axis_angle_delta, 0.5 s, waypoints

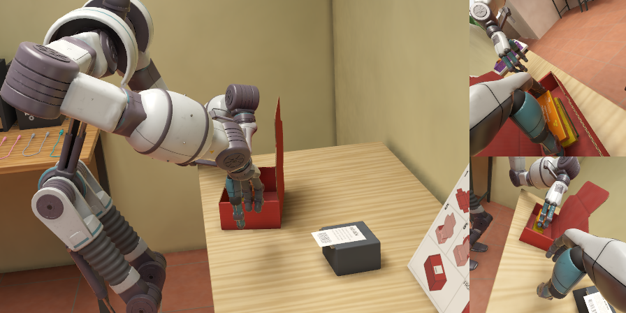R 425 -379 120, 2 0 -100, 34 94 1, 68, tips 21 14 153, 30 102 155, 6 102 155. L 427 -104 87, 12 -1 -99, 12 99 1, 119, tips 21 17 151, 30 -129 154, 5 -126 155. Base. Camera 446 -1862 823, -2 94 -35, 100 -1 -8

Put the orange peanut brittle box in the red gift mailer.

right position: 0.0 0.1 0.0; gripper: 6.8; thumb: 0.0 -0.1 -0.1; index: 0.0 0.0 0.0; middle: 0.0 0.0 0.0
left position: 0.3 0.1 -3.0; rotation: -0.90 -0.44 0.00 0.7; gripper: 10.9; thumb: 0.1 -2.3 0.5; index: -0.1 1.7 0.5; middle: 0.0 0.2 0.0
base: 0.0 0.0 0.0
